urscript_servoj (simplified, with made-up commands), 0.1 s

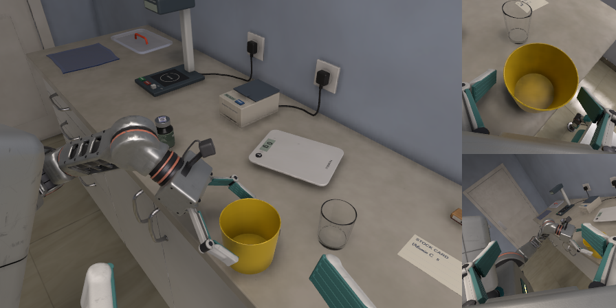R joints 88 30 -1 143 -113 96 33, 326 -92 1323, 30 95 -7, 87 -31 -38, 144. L joints 63 52 -38 132 -130 85 -11, 549 144 982, 45 -61 -65, -80 -59 0, 144. Torso joints 199. Camera 246 -198 1520, 49 62 -61, 78 -63 -1
right: servoj([1.5329, 0.5210, -0.0230, 2.4906, -1.9683, 1.6726, 0.5779])
right: rq_move(0)
left: servoj([1.1024, 0.9126, -0.6595, 2.2990, -2.2671, 1.4768, -0.1918])
left: rq_move(0)
set_torso([0.199])

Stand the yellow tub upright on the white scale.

right: servoj([1.5315, 0.5208, -0.0217, 2.4908, -1.9675, 1.6721, 0.5772])
left: servoj([1.0960, 0.8652, -0.7062, 2.2713, -2.3293, 1.4593, -0.1803])
